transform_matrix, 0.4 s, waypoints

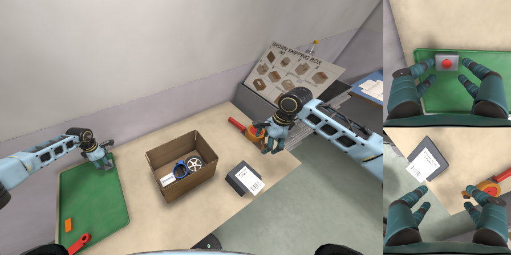R 465 -307 241, -1 0 -100, 100 0 -1, 69, tips 19 -43 131, 19 42 131, -19 43 131, -19 -43 131. L 473 451 54, -1 0 -100, -85 -53 1, 49, tips 19 35 131, 19 -31 131, -19 -31 131, -19 31 130. Base. Head 0 50. Camera 132 1 731, 65 0 -76, 0 -100 0
right matrix: 0.000 1.000 -0.006 0.465 1.000 0.000 0.000 -0.307 0.000 -0.006 -1.000 0.241; gripper: 0.069; thumb: 0.019 -0.043 0.131; index: 0.019 0.042 0.131; middle: -0.019 0.043 0.131; ring: -0.019 -0.043 0.131
left matrix: 0.530 -0.848 -0.006 0.473 -0.848 -0.530 -0.002 0.451 -0.001 0.006 -1.000 0.054; gripper: 0.049; thumb: 0.019 0.035 0.131; index: 0.019 -0.031 0.131; middle: -0.019 -0.031 0.131; ring: -0.019 0.031 0.130
base: 0.000 0.000 0.000
head: 0.000 0.865

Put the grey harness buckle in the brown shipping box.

right matrix: 0.000 1.000 -0.006 0.464 1.000 0.000 -0.001 -0.307 -0.001 -0.006 -1.000 0.241; gripper: 0.070; index: 0.019 0.043 0.131
left matrix: 0.529 -0.848 -0.002 0.473 -0.848 -0.529 0.000 0.451 -0.002 0.002 -1.000 0.020; gripper: 0.072; thumb: 0.019 0.044 0.131; index: 0.019 -0.044 0.131; middle: -0.019 -0.044 0.131; ring: -0.019 0.044 0.131
